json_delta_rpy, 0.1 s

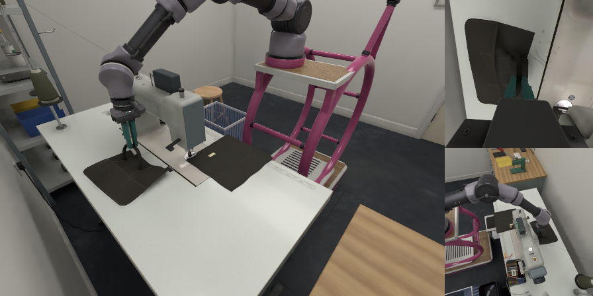R 956 -233 849, 8 0 -100, -100 -4 -8, 10. Camera 1191 431 1287, -58 -56 -59, -69 72 -1

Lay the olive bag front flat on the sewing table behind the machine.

{"arm": {"position": {"x": 1.1, "y": 0.8, "z": -6.4}, "grip": 0.00}}
